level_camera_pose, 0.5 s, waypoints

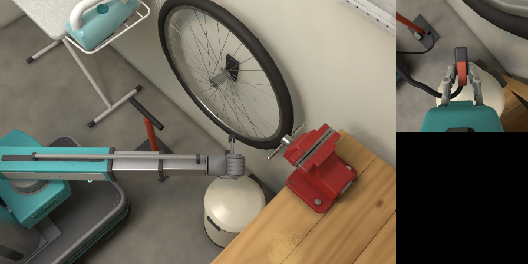R 108 1411 611, -6 87 49, 100 2 8, 21. Camera 1880, -1 89 46, 100 1 0
R527853403494587549600502508021

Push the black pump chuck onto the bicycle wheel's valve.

R511853440526587542586499449000
